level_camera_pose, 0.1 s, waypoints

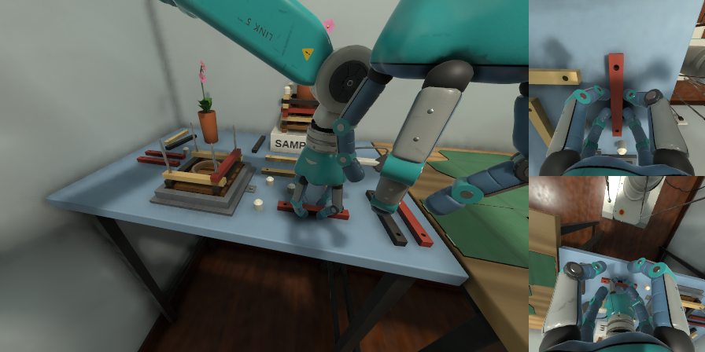R 106 82 117, 0 100 1, -73 -1 68, 44, tips 0 -28 123, 28 0 123, 0 29 123, -28 0 123. L 92 232 249, -1 100 1, 54 1 -84, 27, tips 0 20 123, 21 0 123, 0 -21 123, -20 0 123. Base. Head 12 33. Camera 246, 0 54 84, 100 0 0
R526521279500600501427499568044t500500500i500500500m500500500r500500500 L523558312499600501554501416027t500500500i500500500m500500500r500500500 B500500500 E500500

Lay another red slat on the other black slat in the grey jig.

R526521279500600501426499568043i501500500 L523558312499600500554501416006t500486493i480500490m500520490r520500490 E499500
